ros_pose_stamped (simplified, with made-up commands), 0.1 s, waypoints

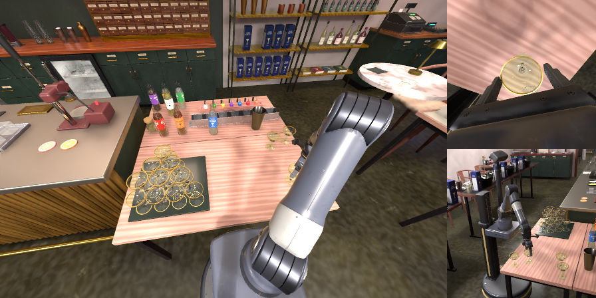R 430 -296 104, 5 5 -100, 68 -74 -1, 92. Base. Head -7 48. Camera 19 142 777, 66 -8 -74, -12 -99 0
pose: {position: {x: 0.4297, y: -0.2956, z: 0.1043}, orientation: {x: -0.931, y: -0.362, z: -0.033, w: 0.016}}
gripper: {position: 0.0922}
base: {forward: 0.0000, left: 0.0000, turn_left: 0.000}
head: {pan: -0.123, tilt: 0.837}

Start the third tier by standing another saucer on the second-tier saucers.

pose: {position: {x: 0.4293, y: -0.2957, z: 0.1008}, orientation: {x: -0.932, y: -0.362, z: -0.032, w: 0.016}}
gripper: {position: 0.0906}
base: {forward: 0.0001, left: -0.0006, turn_left: 0.000}
head: {pan: -0.127, tilt: 0.835}
